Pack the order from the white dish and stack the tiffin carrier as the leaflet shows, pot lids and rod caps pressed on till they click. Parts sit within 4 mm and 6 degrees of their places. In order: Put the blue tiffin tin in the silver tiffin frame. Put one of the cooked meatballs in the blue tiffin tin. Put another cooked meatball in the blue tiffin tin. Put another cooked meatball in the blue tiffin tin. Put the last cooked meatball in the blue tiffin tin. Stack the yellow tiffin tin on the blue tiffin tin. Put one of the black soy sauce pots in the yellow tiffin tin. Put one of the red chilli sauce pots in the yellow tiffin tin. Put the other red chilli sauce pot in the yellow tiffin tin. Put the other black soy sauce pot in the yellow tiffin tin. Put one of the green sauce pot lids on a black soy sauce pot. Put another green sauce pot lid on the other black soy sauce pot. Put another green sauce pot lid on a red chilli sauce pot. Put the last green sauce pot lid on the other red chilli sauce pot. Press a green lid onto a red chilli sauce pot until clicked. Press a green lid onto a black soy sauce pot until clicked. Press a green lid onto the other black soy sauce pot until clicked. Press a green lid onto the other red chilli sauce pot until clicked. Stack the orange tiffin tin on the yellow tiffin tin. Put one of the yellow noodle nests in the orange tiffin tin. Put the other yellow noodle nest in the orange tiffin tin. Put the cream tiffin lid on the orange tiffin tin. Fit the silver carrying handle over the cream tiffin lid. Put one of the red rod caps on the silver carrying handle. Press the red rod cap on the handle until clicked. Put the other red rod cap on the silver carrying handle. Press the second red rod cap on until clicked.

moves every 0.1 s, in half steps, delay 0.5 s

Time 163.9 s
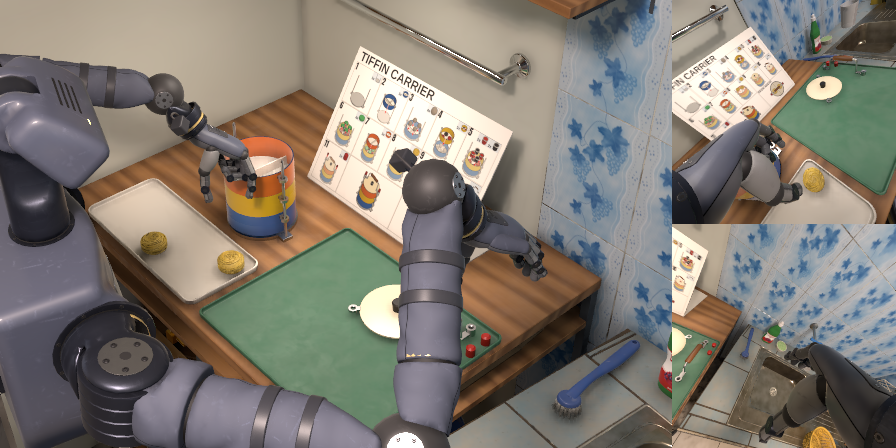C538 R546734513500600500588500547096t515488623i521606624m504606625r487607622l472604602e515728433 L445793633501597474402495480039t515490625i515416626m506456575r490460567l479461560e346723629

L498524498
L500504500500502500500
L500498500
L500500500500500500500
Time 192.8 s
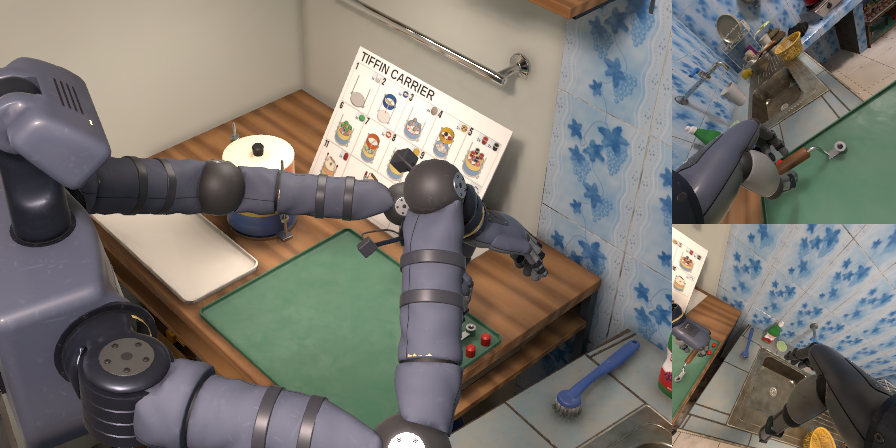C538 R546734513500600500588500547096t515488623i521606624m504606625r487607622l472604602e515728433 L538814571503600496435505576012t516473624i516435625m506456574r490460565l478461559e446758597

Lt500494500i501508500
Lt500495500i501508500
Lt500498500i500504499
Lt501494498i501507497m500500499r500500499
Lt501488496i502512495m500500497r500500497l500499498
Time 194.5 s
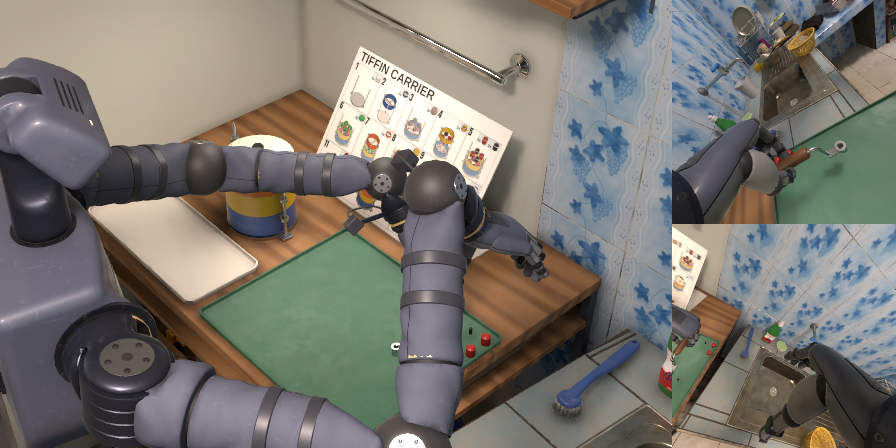C538 R546734513500600500588500547096t515488623i521606624m504606625r487607622l472604602e515728433 L532802579504600497425505566005t515468624i516441625m507456568r490460559l479461554e435756610

L432460579498466502500m500499499r499499499l500499499
L432462579500464502500
L434462577500464502500
L434460577500466500500
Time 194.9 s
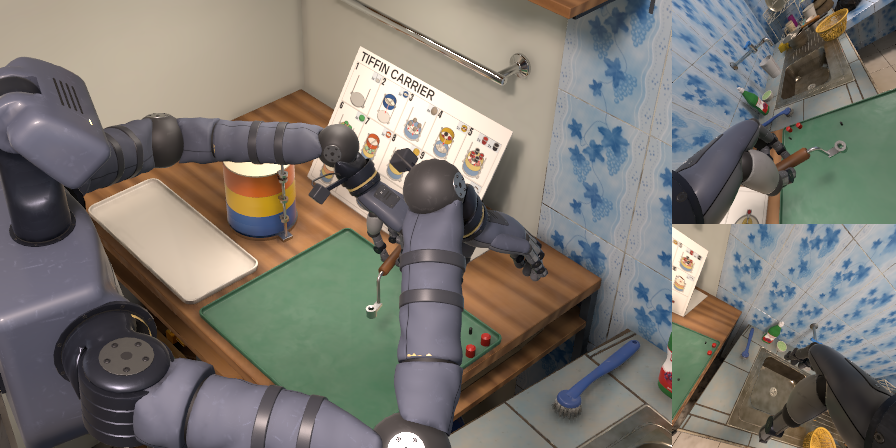C538 R546734514500600500588500547096t515488623i521606624m504606625r487607622l472604602e515728433 L517794596505600498410505544005t515468624i516441625m507456564r490459557l479460552e417752625

L432462579500466500500e425462516
L432462579500466502500
L432460579500466502500
L434460577500466500500
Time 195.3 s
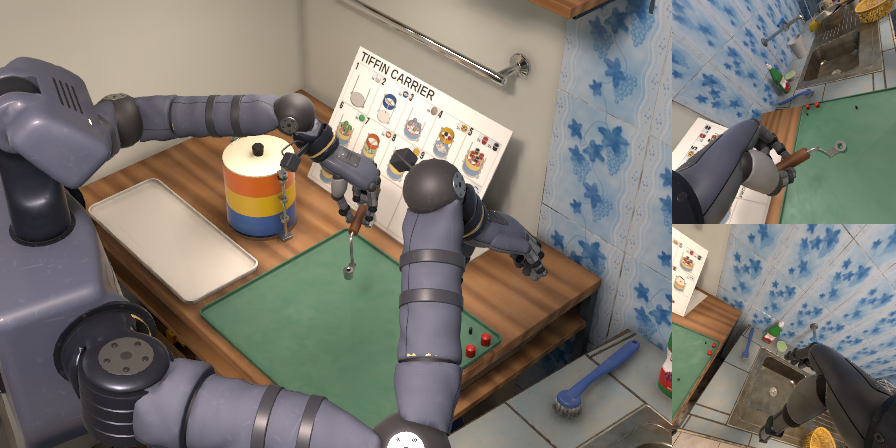C538 R546734514500600500588500547096t515488623i521606624m504606625r487607622l472604602e515728433 L503785613505600499402506519005t515468624i516441625m507455563r490458556l478459551e399747632

L434460577500466500500
L432460577500466500500
L432460579500464500500
L434464579500464502500t503484495r500499500
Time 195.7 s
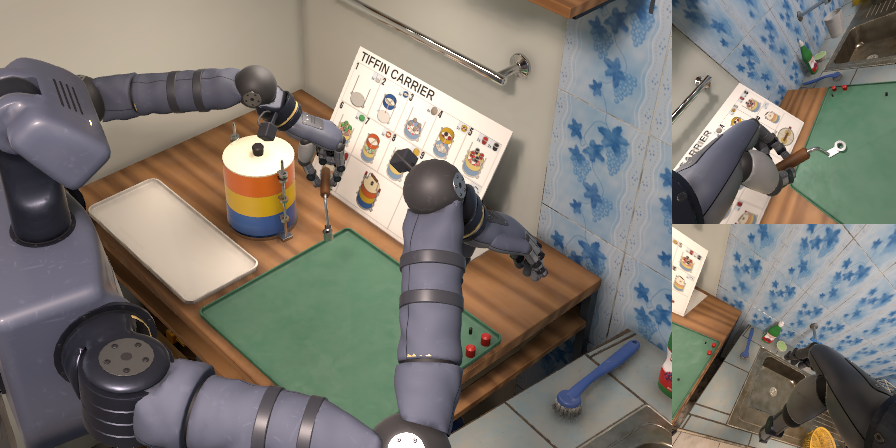C538 R546734514500600500588500547096t515488623i521606624m504606625r487607622l472604602e515728433 L488777630506600500400505493005t515468624i516441625m507455563r490458556l478459551e382740636

L436472577500466502500
L439482571500470500500
L453504554500476500500
L470522533500482500500
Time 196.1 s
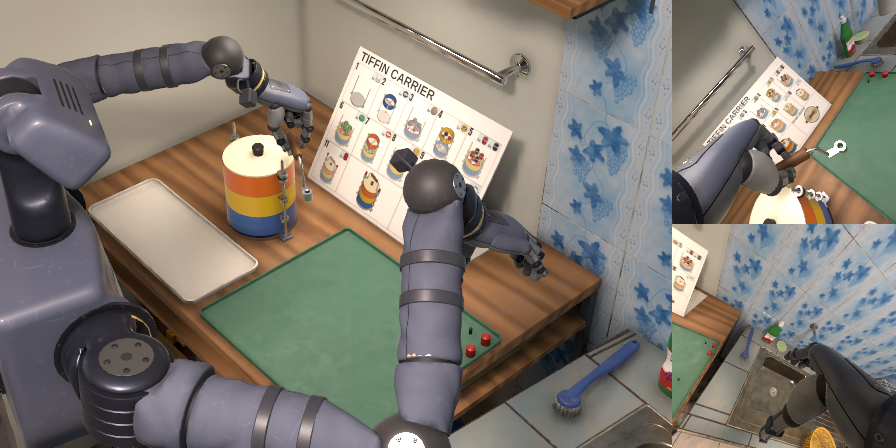C538 R546734514500600500588500547096t515488623i521606624m504606625r487607622l472604602e515728433 L474769647506600501405506468005t515468624i516441625m507455563r490458556l478459551e369734636

L487520515500490502500
L496508504
hold
L500498498502500500500
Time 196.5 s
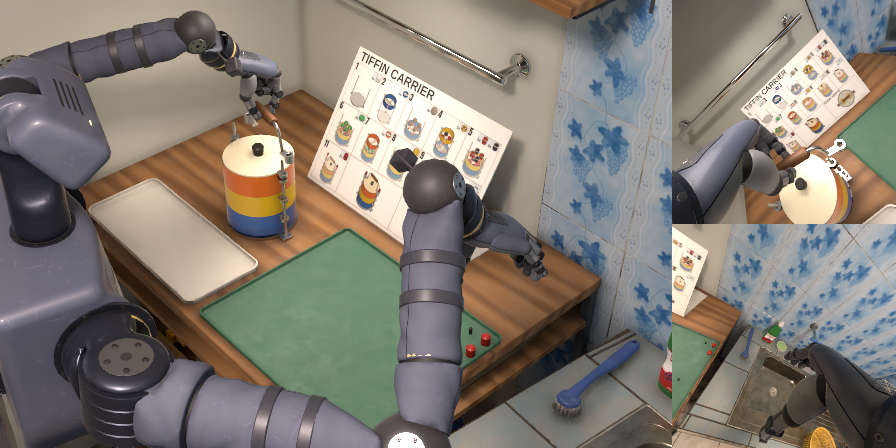C538 R546734514500600500588500547096t515488623i521606624m504606625r487607622l472604602e515728433 L460763664505600502416505446005t516468624i516441625m507455563r490457556l478459551e359730634

hold
hold
L504496504498498508500
L508494506497496516500
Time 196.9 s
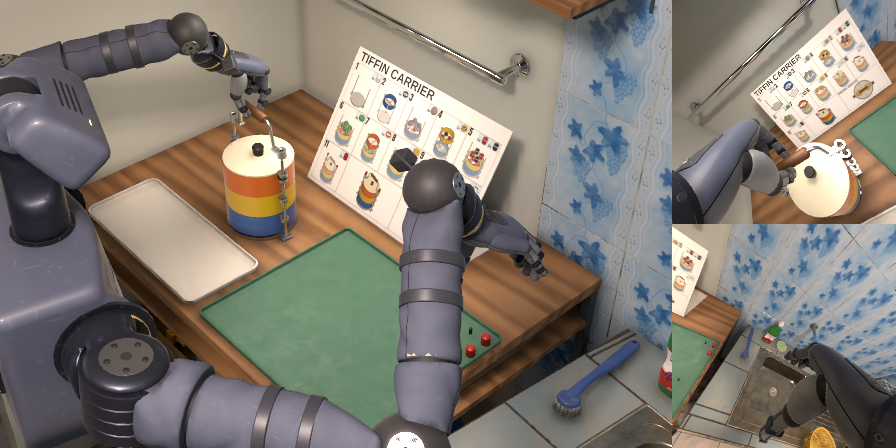C538 R546734514500600500588500547096t515488623i521606624m504606625r487607622l472604602e515728433 L456766669504600502421505439005t516468624i516441625m507455563r490457556l478459551e357729633

L508494502497498512500
hold
hold
L498498500
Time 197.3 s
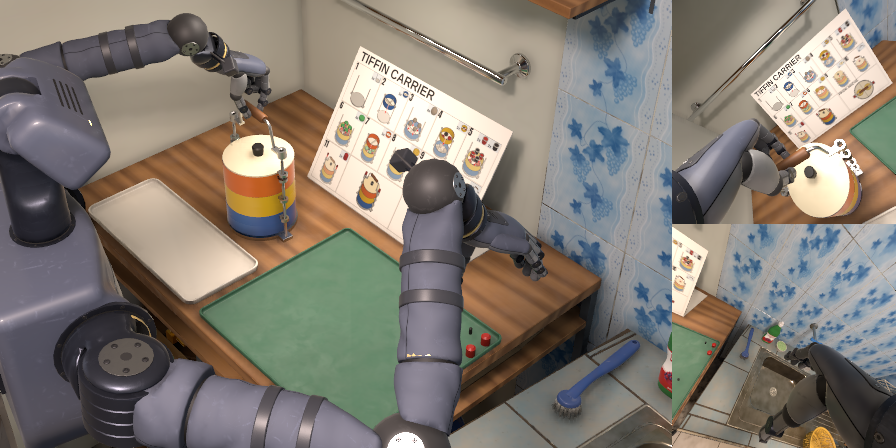C538 R546734514500600500588500547096t515488623i521606624m504606625r487607622l472604602e515728433 L456766669504600503421505439005t516468624i516441625m507455563r490457556l478459551e357729633

hold
L500502500
L500506500500500502500
L498508500
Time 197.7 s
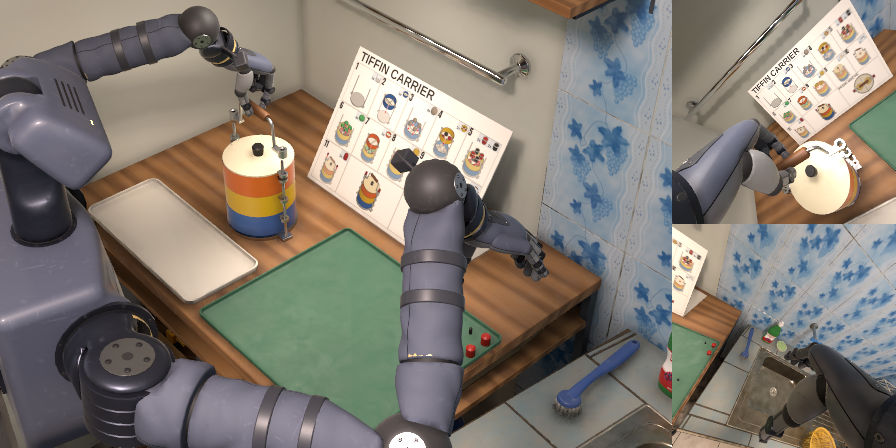C538 R546735514500600500588500547096t515488623i521606624m504606625r487607622l472604602e515728433 L457765669497600501422498438005t516468624i516441625m507455563r490457556l478459551e362731634

L498512500
L498514500
L500518500
L500522500
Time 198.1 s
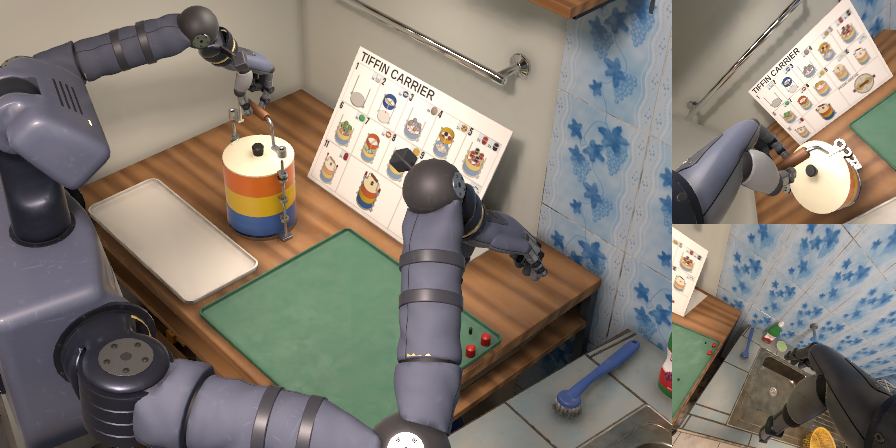C538 R546734514500600500588500547096t515488623i521606624m504606625r487607622l472604602e515728433 L457765669497600501422498438005t516468624i516441625m507455563r490457556l478459551e362731634

L500528498
L500528498
L500524500
L498514500
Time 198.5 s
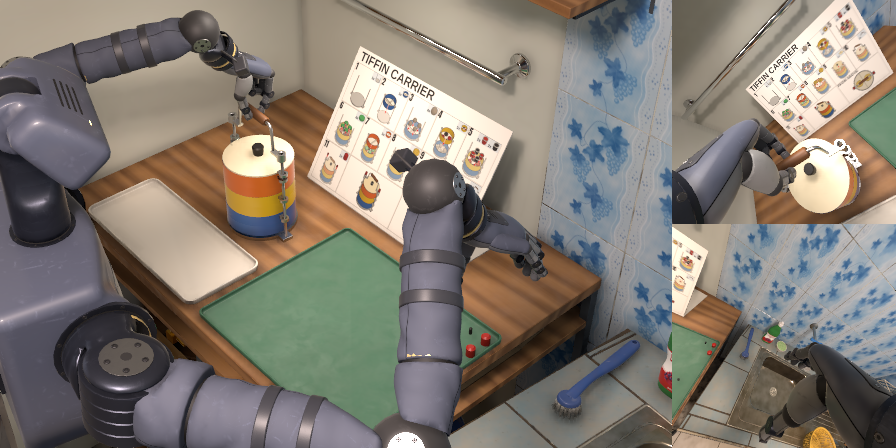C538 R546734514500600500588500547096t515488623i521606624m504606625r487607622l472604602e515728433 L456768669496600501422497438005t516468624i516441625m507455563r490457556l478459551e362731634

hold
hold
hold
hold
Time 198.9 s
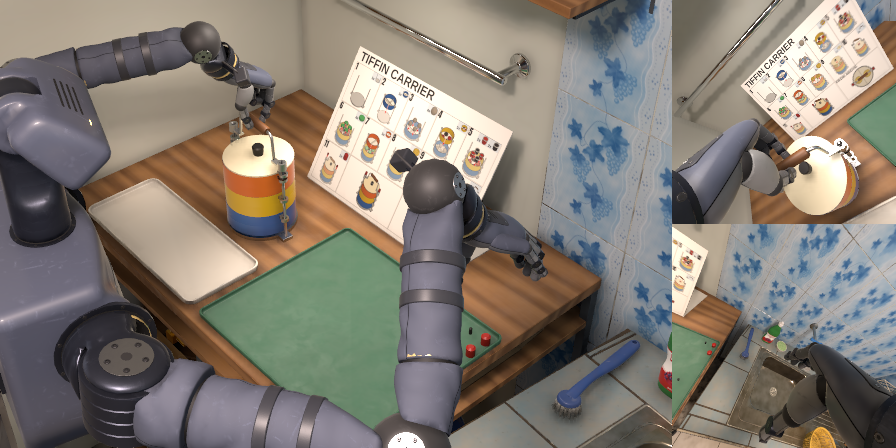C538 R546734514500600500588500547096t515488623i521606624m504606625r487607622l472604602e515728433 L457773669496600501422498438005t516468624i516441625m507455563r490457556l478459551e361732634

Lt502488496i501511496
Lt501496499i500504499
Lt500501500i500499500
Lt500502500i500498500
Lt500503500i500497500
Lt500504500i500496500
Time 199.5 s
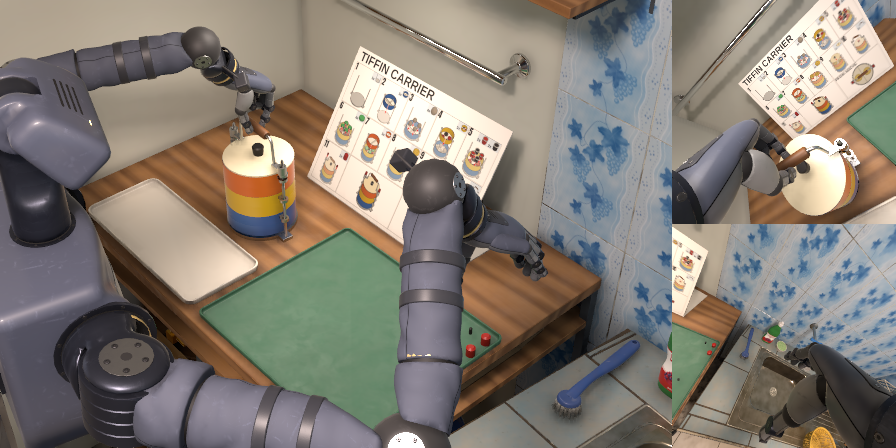C538 R546734514500600500588500547096t515488623i521606624m504606625r487607622l472604602e515728433 L456775669496600501422498438005t516468624i516441625m507455563r490457556l478459551e361732634

Lt500505500i500492500m500501505r500502503l500501504
Lt500503500m500501504r500503504l500501503
Li499496500m500502508r500500505l501502505
Lm500500506r500500503l501500503
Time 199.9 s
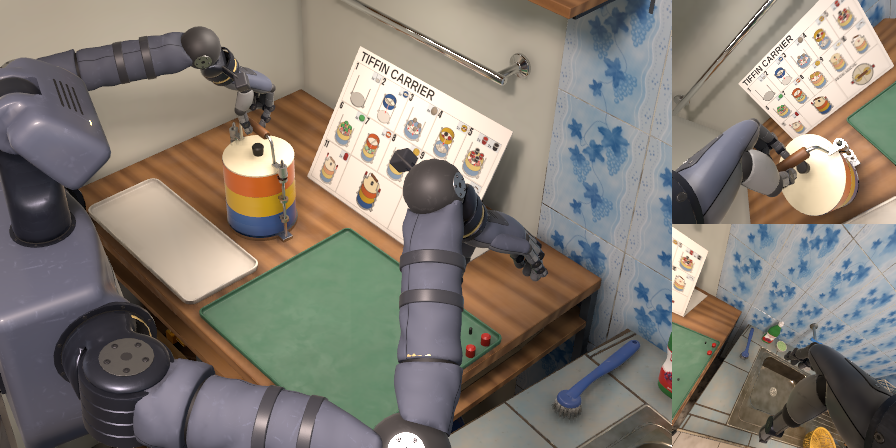C538 R546734514500600500588500547096t515488623i521606624m504606625r487607622l472604602e515728433 L456775669496600501422498438008t516470624i516439626m507455563r490457556l478459551e361732634

L502494498m500500506l500500503
L506466496m500500502r500500502l500500503
L513440487m499500502r500500502l500500502e516490505
L538454462500500498500r500500502e528498507
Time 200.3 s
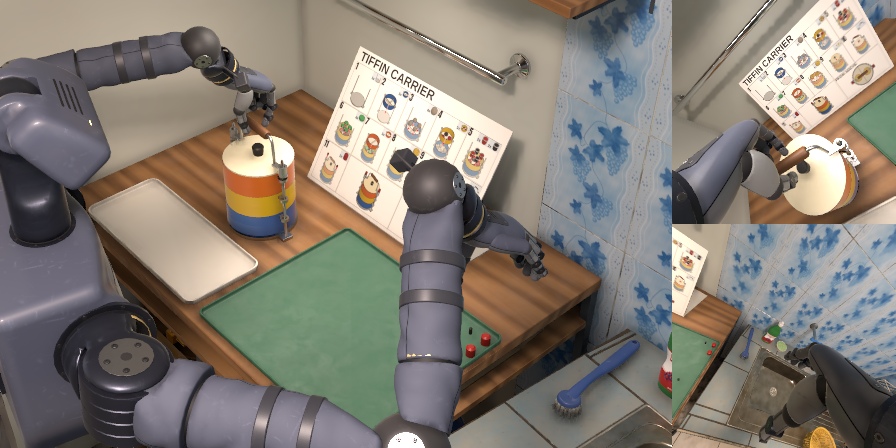C538 R546734514500600500588500547096t515488623i521606624m504606625r487607622l472604602e515728433 L456775669496600501422498438016t515475624i516432626m507456566r490459559l478460553e361732634

L561488437500502498500r500500502l501500501e549510510
L575518424
L575530426500502498500r500501501
L573538428r500501501l500501501
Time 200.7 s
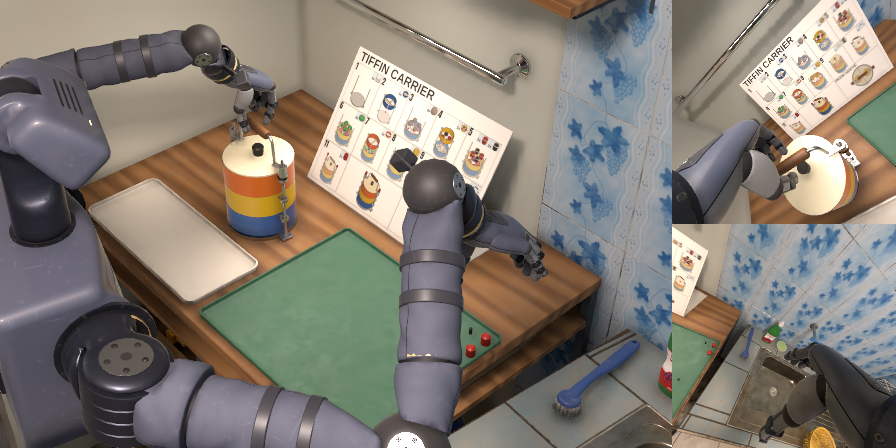C538 R546734514500600500588500547096t515488623i521606624m504606625r487607622l472604602e515728433 L457772669496600501422498438017t515476624i515430626m507457573r490459562l478460557e362732634

L571540427
L571540427500502498500
L571540427
L571540429502502498500
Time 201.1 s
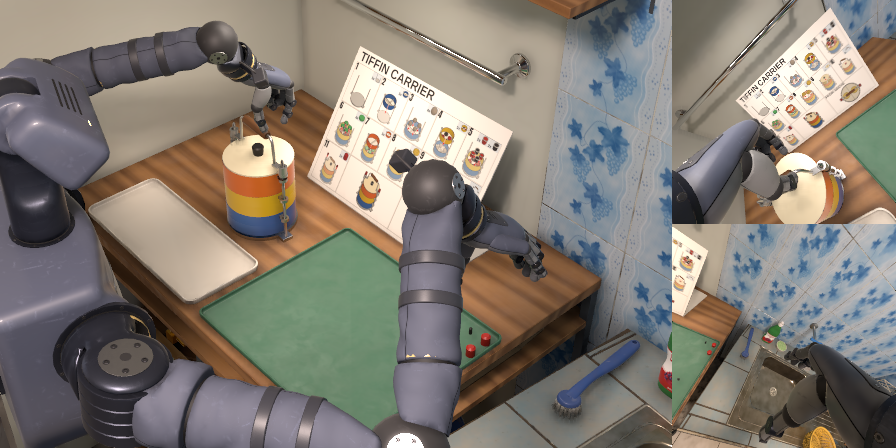C538 R546734513500600500588500547096t515488623i521606624m504606625r487607622l472604602e515728433 L468768657497600501421498438017t515476624i515430626m506457574r490459565l479460559e371734636

L571540429502502498500
L571540429e575526478
L571538427500502496500e575524474
L571538427e575526468
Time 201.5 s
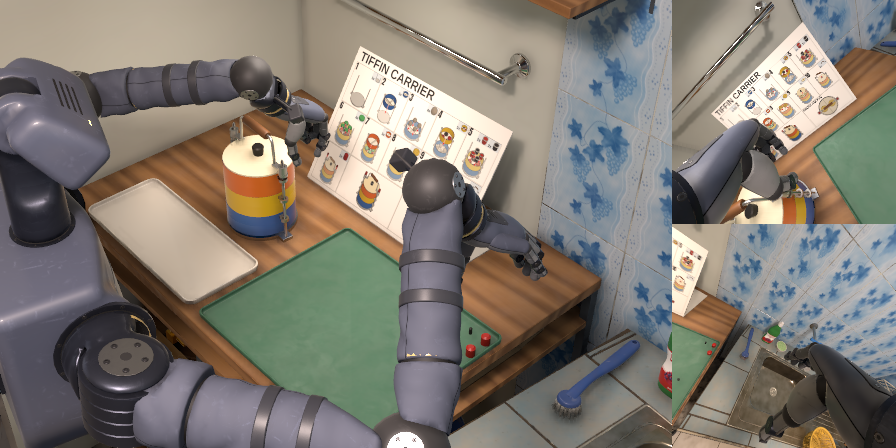C538 R546734514500600500588500547096t515488623i521606624m504606625r487607622l472604602e515728433 L483776642498600501421499439017t515476624i515430626m506457574r490460566l478461560e385740636

L571540427e576528462
L571538429502502498500e576524458
L571538429
L571538429
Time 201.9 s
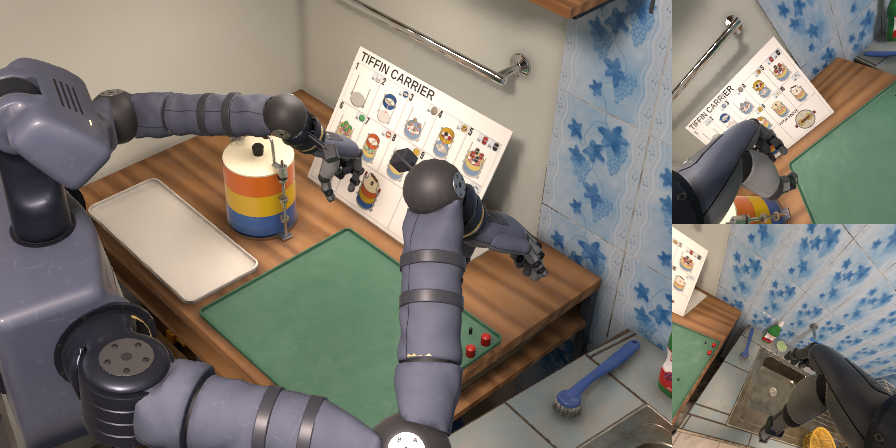C538 R546734514500600500588500547096t515488623i521606624m504606625r487607622l472604602e515728433 L499785626499600502420500440017t515476624i515430626m506457574r490460566l478461560e402747632

L571540429500502496500
L571540427
L571538427e567512433
L571538429502502496500e567508427
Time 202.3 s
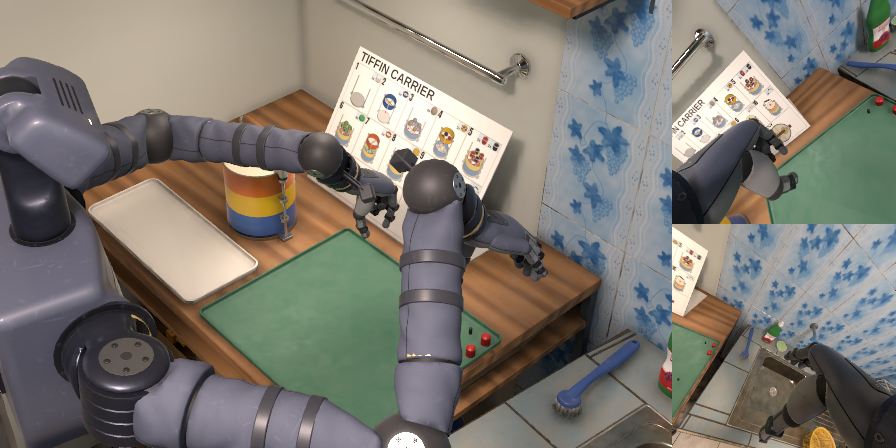C538 R546734513500600500588500547096t515488623i521606624m504606625r487607622l472604602e515728433 L514793611501600502419502441017t515476624i515430626m506457574r490460566l478461560e418752624

L571536431e562506421
L567538431e558504415
L563538435500502496500e554500415
L552536448e543496426
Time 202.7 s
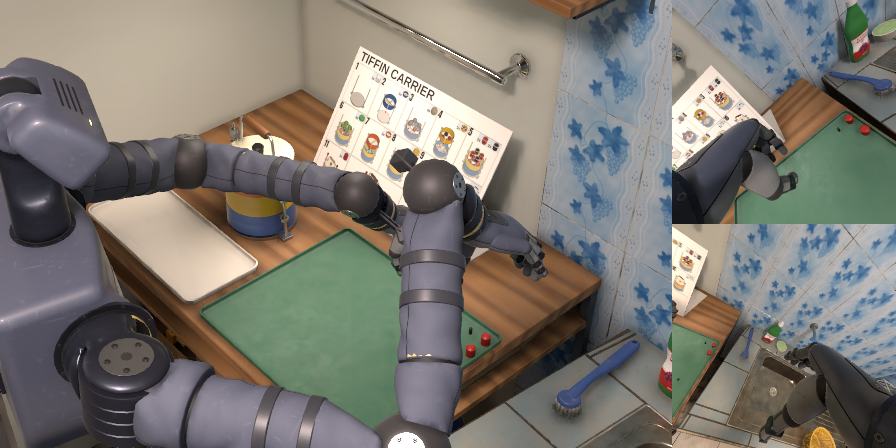C538 R546734514500600500588500547096t515488623i521606624m504606625r487607622l472604602e515728433 L529802595502600502419503442017t515476624i515430626m506457574r490460566l478461560e433757611

L538530462e533488440
L521518481e518488467
hold
hold
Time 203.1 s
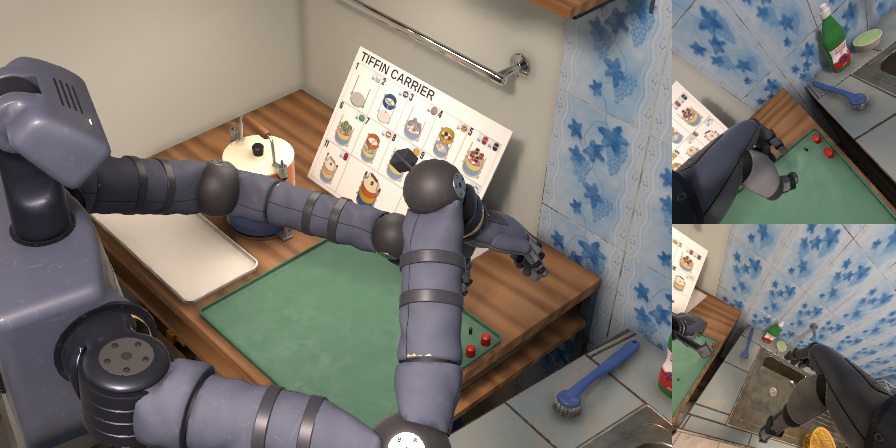C538 R546734513500600500588500547096t515488623i521606624m504606625r487607622l472604602e515728433 L544810580503600502418504443017t515476624i515430626m506457574r490460566l478461560e447759594

hold
L498522502502500500500t500496500i500504500e500502494
L496542502i500505499l500500499e502504490
L496544502t500498500i500503500e501508488
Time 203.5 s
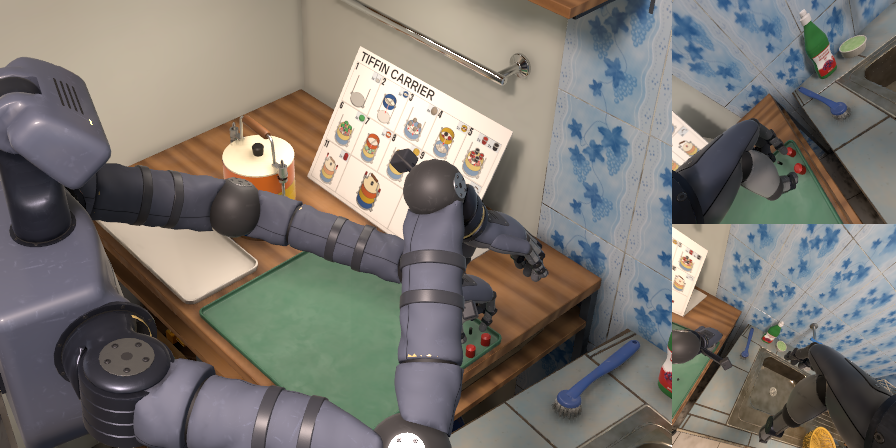C538 R546734513500600500588500547096t515488623i521606624m504606625r487607622l472604602e515728433 L553817571504600502418505443017t515476624i515430626m506457574r490460566l478461560e454757581

L498534502t500497499i500505499
L500520500t500492498i501510498m500500497r500500498l501499498
L500508500t499500500i500499500m501500500r500500501l501500500
Li499496501m500500501r500500501
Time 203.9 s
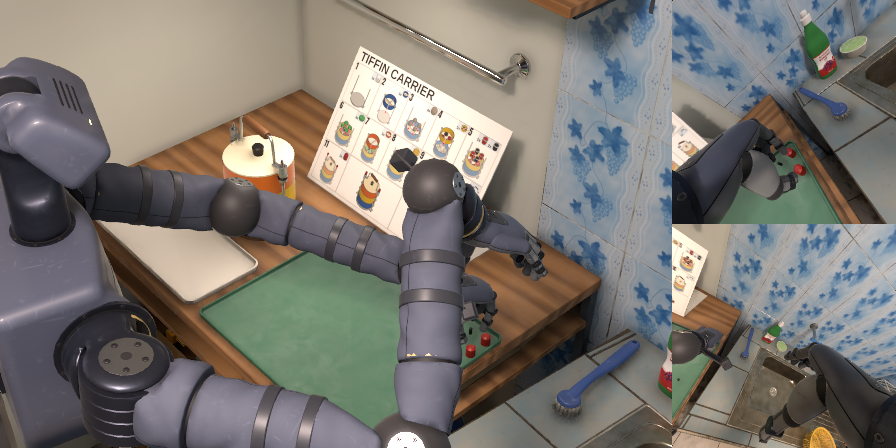C538 R546734514500600500588500547096t515488623i521606624m504606625r487607622l472604602e515728433 L553818571505600503418505443016t515475624i515431626m506457574r490460566l478461560e454757581

Lt500504501i499495501
Lt500498501i500503501
Lt500496500i500505500
Lt500494500i501507500
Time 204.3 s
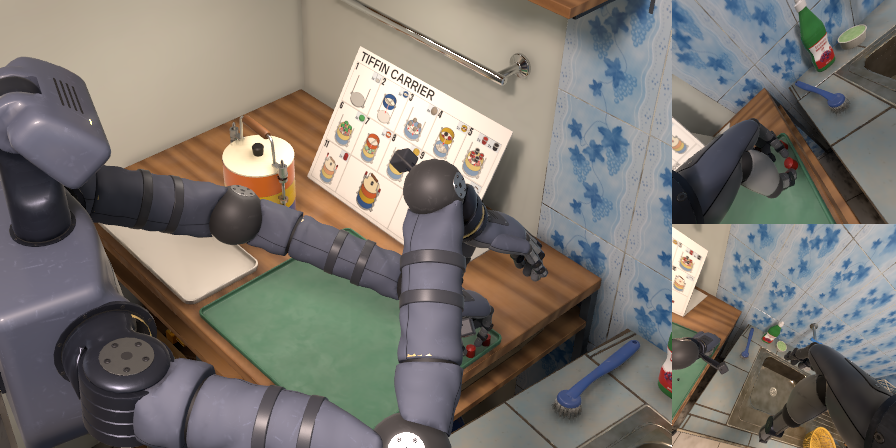C538 R546734514500600500588500547096t515488623i521606624m504606625r487607622l472604602e515728433 L553826572505600503418506443006t516469623i516439625m506457573r490460565l478461559e454758578

Lt500495500i501507500
Lt500498500i500504499
Lt501493498i501508497m500500498r500500499l500499499
Lt501488496i502512495m500500497r500500497l500500497
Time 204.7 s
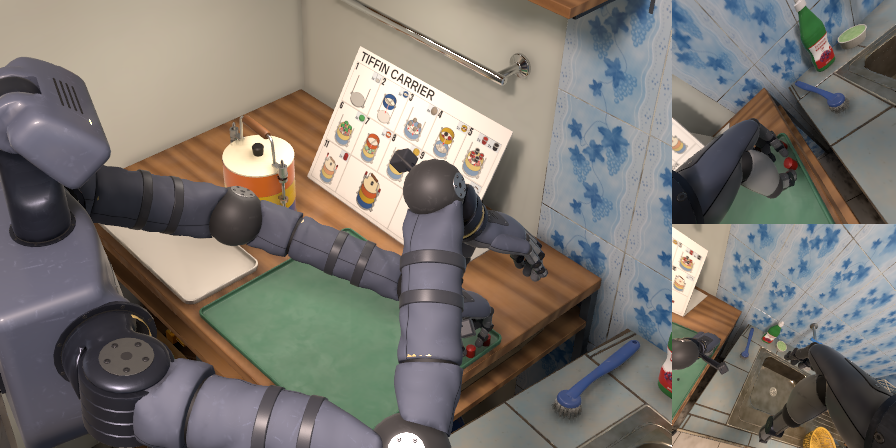C538 R546734513500600500588500547096t515488623i521606624m504606625r487607622l472604602e515728433 L553826572505600503418506443010t515471624i515435626m506457574r490460566l479461559e454758578

Lt501486495i502512495m500500497
L498494500t501485495i502513495m500500497r500500497l501500497
L492470506500502500500t502485496i502513496m500500497r500500497
L485444517500504500500t502486496m500500497r500500497l501499498
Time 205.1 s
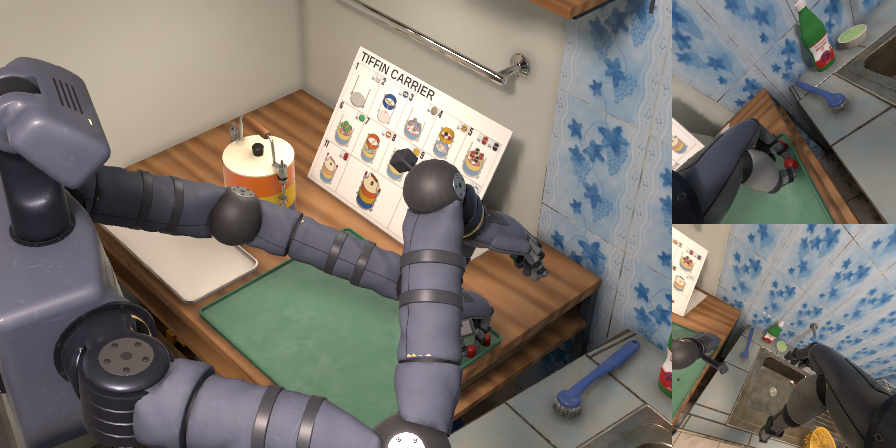C538 R546734513500600500588500547096t515488623i521606624m504606625r487607622l472604602e515728433 L553826572505600503418506443005t515468625i516440627m506457574r490460566l479461559e454758578

L462436538500508500500
L439442559500512500500m500500497r500499497l500500498e445480615
L425452572500514500500
L423456574500514502500m500500497r500499497l500499498
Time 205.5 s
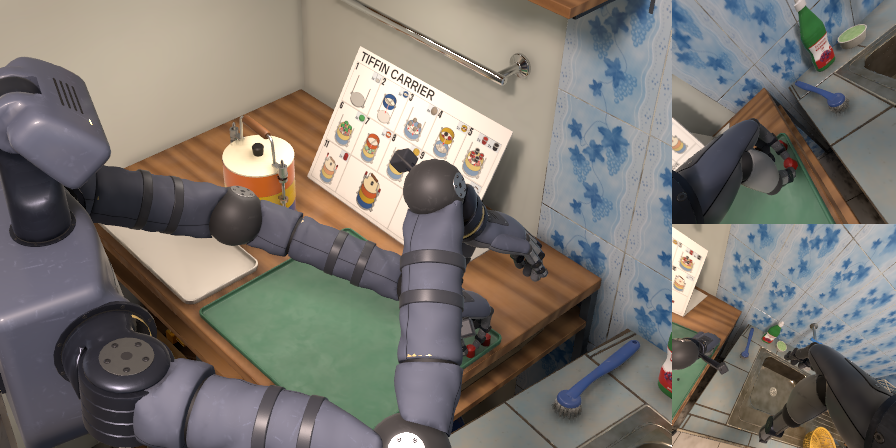C538 R546734513500600500588500547096t515488623i521606624m504606625r487607622l472604602e515728433 L552826572505600503418506443003t515467624i516441625m506456571r490460563l479461556e454758578

L425456574500514502500
L425456572498514502500m500500497r500499498l500499499
L423458572498514502500e413470576
L423458574500514500500e413464568
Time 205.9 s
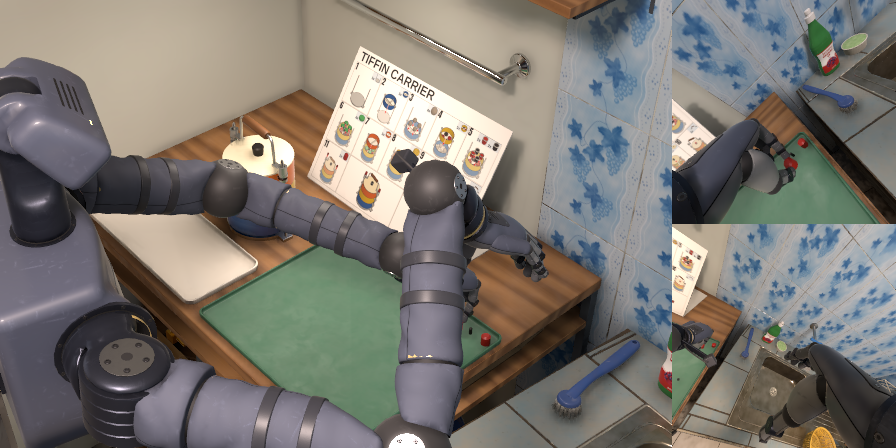C538 R546734513500600500588500547096t515488623i521606624m504606625r487607622l472604602e515728433 L545814579505600504415506448003t515467624i516441626m506456568r490460560l479460554e447755596

L423458574500514500500i502514495m500499499r499498499l500499499
L425456574498516502500
L425456574498516502500
L425456574500514500500
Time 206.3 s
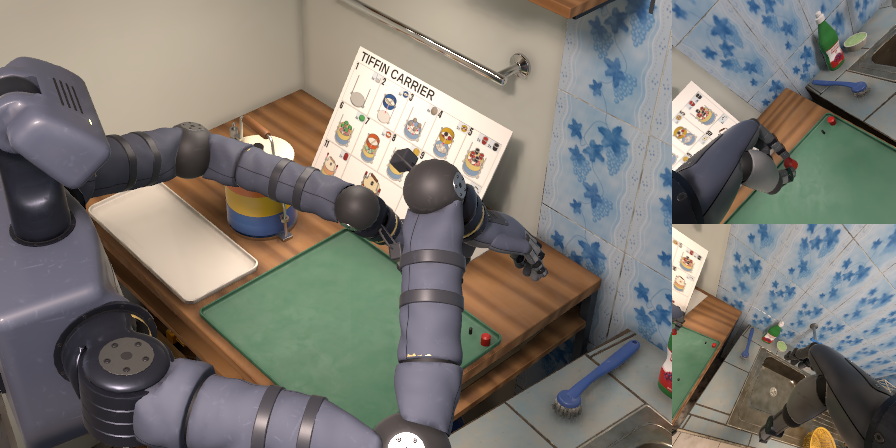C538 R546734513500600500588500547096t515488623i521606624m504606625r487607622l472604602e515728433 L529804594505600503410506457003t515467624i516441626m506456564r490459557l479459552e430751617

L423458572500512500500
L425456572500514502500
L425456574498514502500e413460514
L425458574498514500500
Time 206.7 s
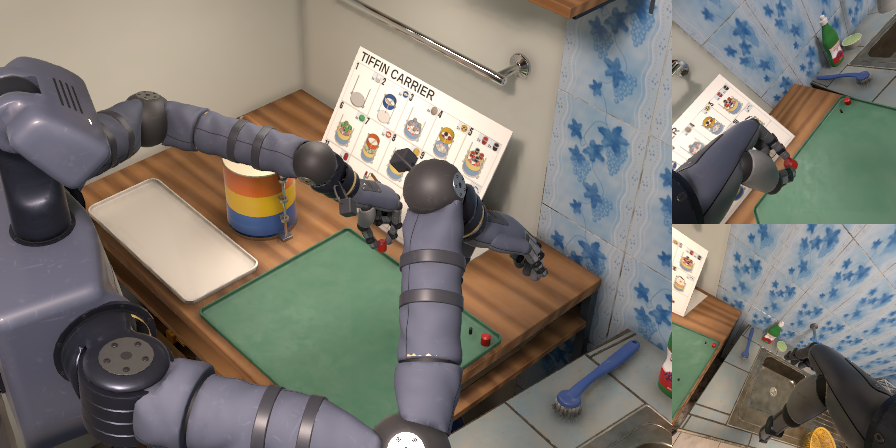C538 R546734514500600500588500547096t515488623i521606624m504606625r487607622l472604602e515728433 L513795610506600502406506467004t515467624i516441626m506455563r490457556l478458551e411744630

L425458572500514500500
L425458572500514500500
L427466572500512502500
L431478567500512502500
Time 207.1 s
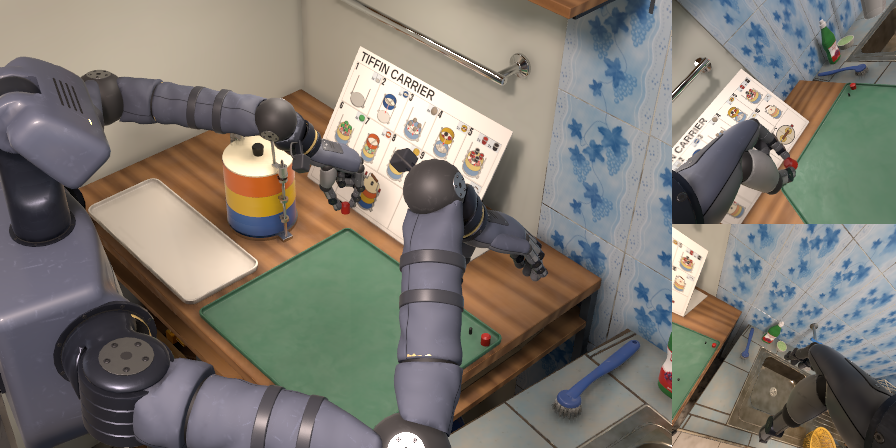C538 R546734514500600500588500547096t515488623i521606624m504606625r487607622l472604602e515728433 L497786626506600502403506477004t515467624i516441626m506455562r490457556l478458551e391738636

L448502550500510500500
L465522532500508500500
L485520515
L496508504
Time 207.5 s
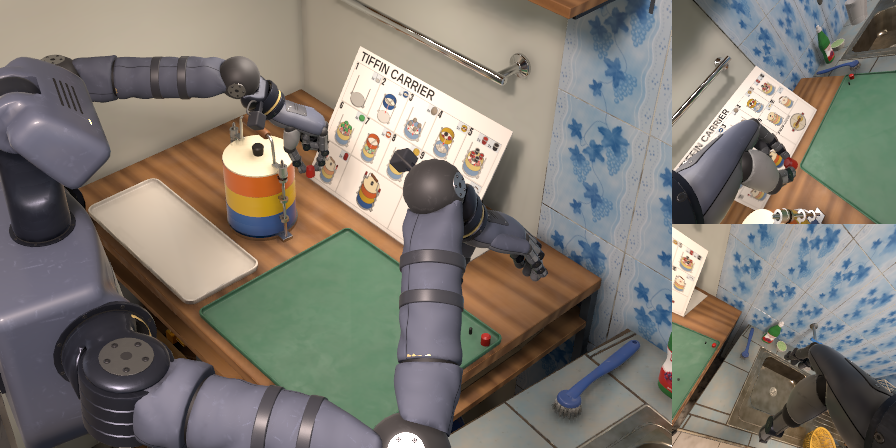C538 R546734514500600500588500547096t515488623i521606624m504606625r487607622l472604602e515728433 L481777641506600501401506487004t515467624i516441626m506455562r490457556l478458551e374731637

hold
hold
hold
hold
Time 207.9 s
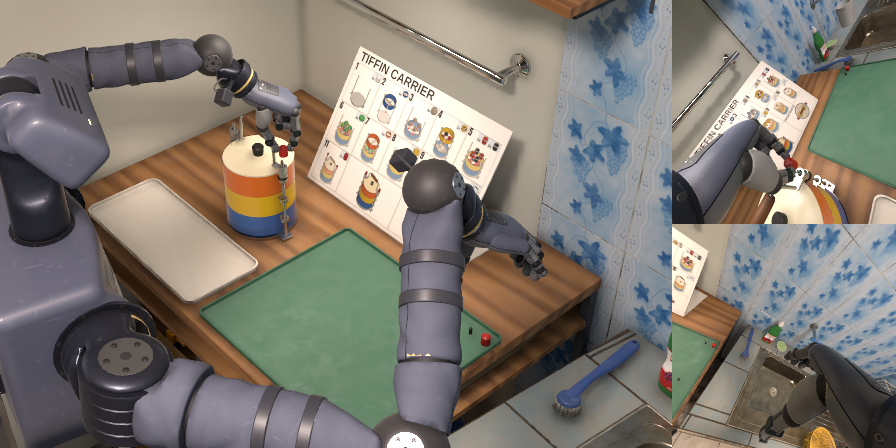C538 R546734514500600500588500547096t515488623i521606624m504606625r487607622l472604602e515728433 L469776652506600501400506494004t515467624i516441626m506455562r490457556l478458551e365730635

hold
hold
L500500498
hold
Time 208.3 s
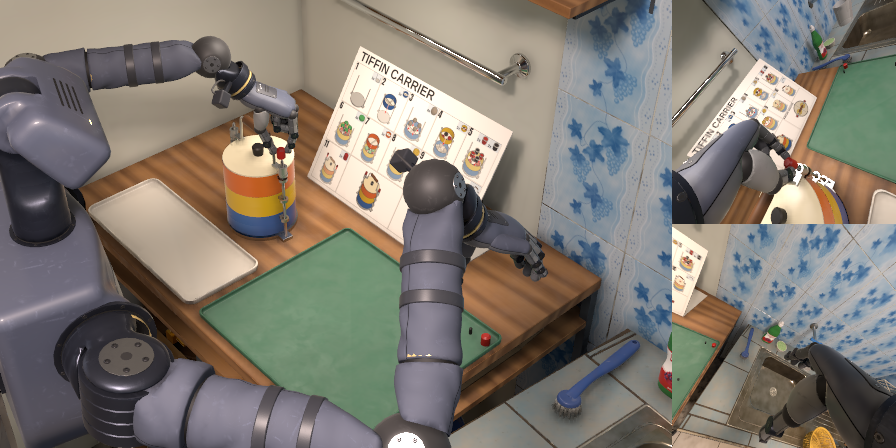C538 R546734514500600500588500547096t515488623i521606624m504606625r487607622l472604602e515728433 L469777653506600501400506494004t515467624i516441626m506455562r490457556l478458551e365730635

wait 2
L500504502
L500508502498502500500
L500512500
L500514500
L500516500
L500514500
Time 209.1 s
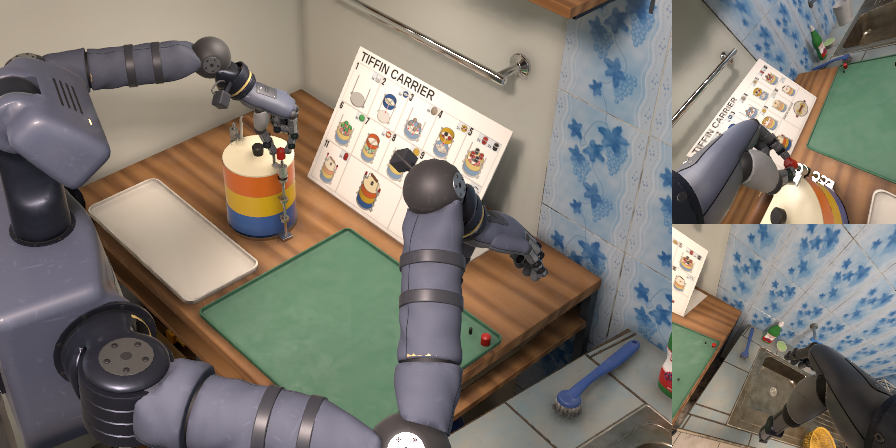C538 R546734514500600500588500547096t515488623i521606624m504606625r487607622l472604602e515728433 L469777653506600501400506495004t515467624i516441626m506455562r490457556l478458551e365730635

L500510500
hold
hold
hold
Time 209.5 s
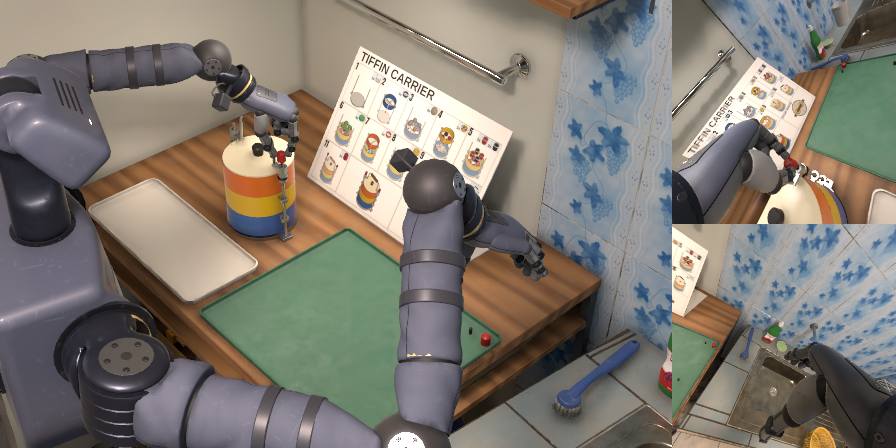C538 R546734514500600500588500547096t515488623i521606624m504606625r487607622l472604602e515728433 L469780653506600500400506495004t515467624i516441626m506455562r490457556l478458551e365731635

Lt501493498i501507498
Lt500501500i500501500
Lt500501500i500499500
Lt500502500i500497500
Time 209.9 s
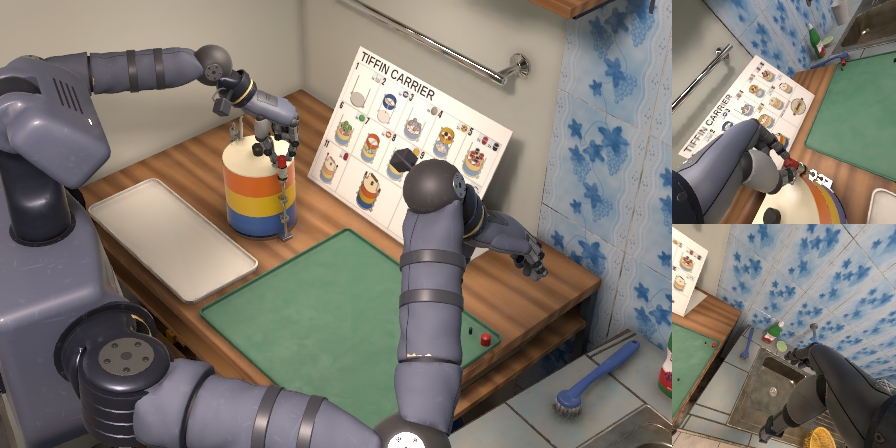C538 R546734514500600500588500547096t515488623i521606624m504606625r487607622l472604602e515728433 L469782653506600500400506495004t515467624i516441626m506455562r490457556l478458551e365731635

Lt500503500i499496500
Lt500506500i499493500m500500502r500501502l500501501
Lt500503500i499495500m500503504r501504504l501503503
Lm500500505r500501505l500501504
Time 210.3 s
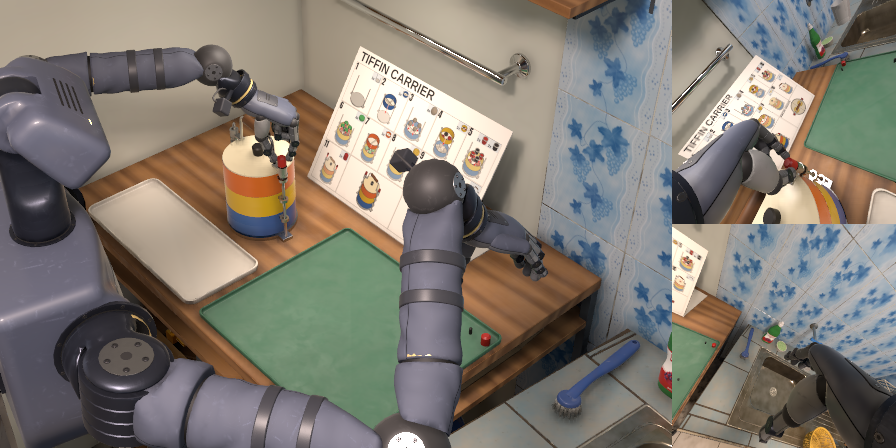C538 R546734514500600500588500547096t515488623i521606624m504606625r487607622l472604602e515728433 L469782653506600500400506495006t515469625i515440626m506455562r490457556l478458551e365731635

Lm500502505r500501503l500501503
Li500501499m500500507r500499504l501501505
L500490498r500499504
L502474498r500499503l501500504
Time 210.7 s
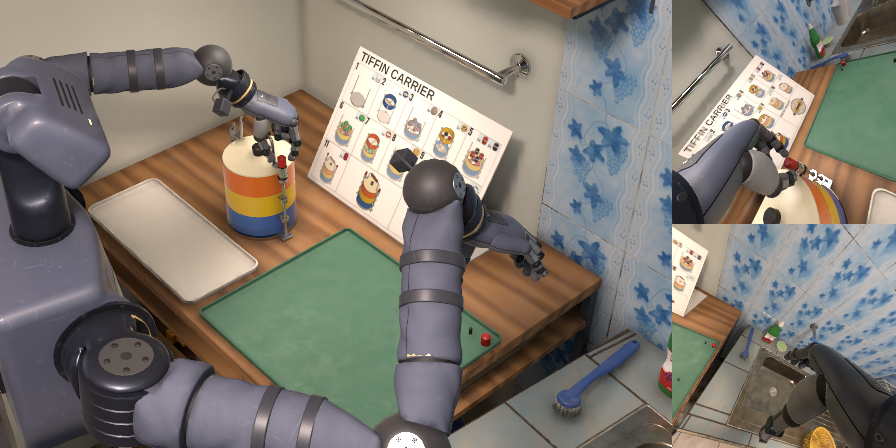C538 R546734514500600500588500547096t515488623i521606624m504606625r487607622l472604602e515728433 L469782653506600500400506495013t515473625i515434626m506455564r490458557l478459551e365731635

L514470499m500499502r500500502
L530482501r500501501
L532496500r500501501
L518500499
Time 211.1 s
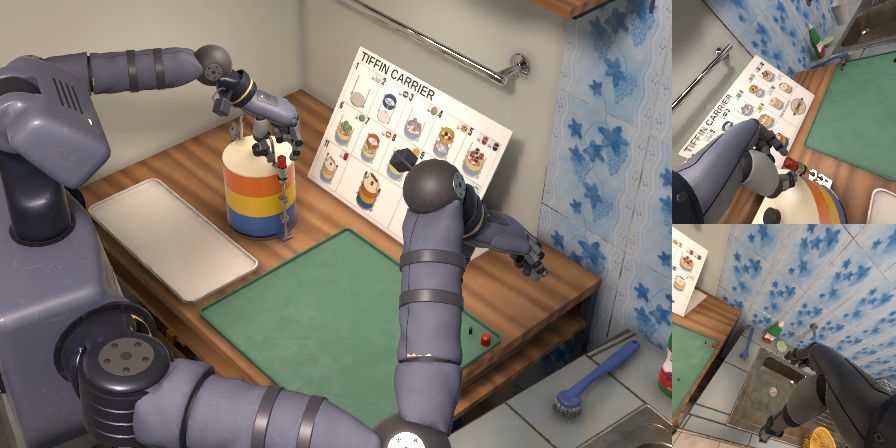C538 R546734514500600500588500547096t515488623i521606624m504606625r487607622l472604602e515728433 L469782653506600500400506495013t515473625i515433626m506457571r490459562l479461557e365731635

Lr500501501
L498498500
hold
L500502500
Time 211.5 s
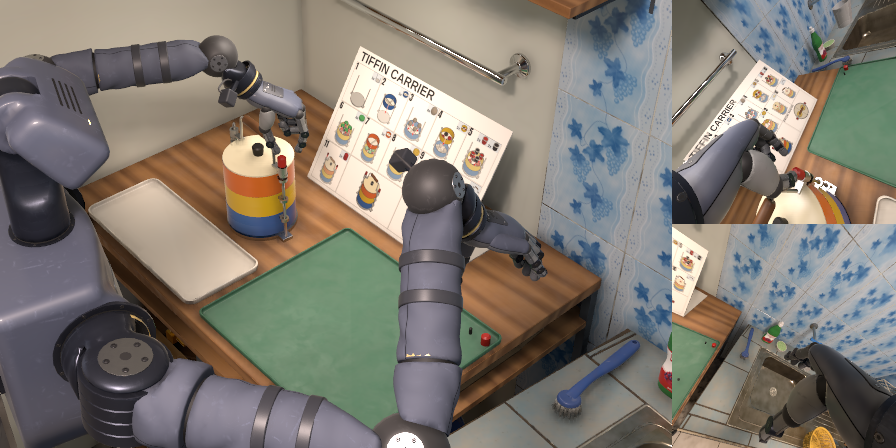C538 R546734513500600500588500547096t515488623i521606624m504606625r487607622l472604602e515728433 L473777653506600500400506495013t515473625i515433625m507456574r490459565l479461560e368731636

L500508500
L498512500
L498512500
L498514500
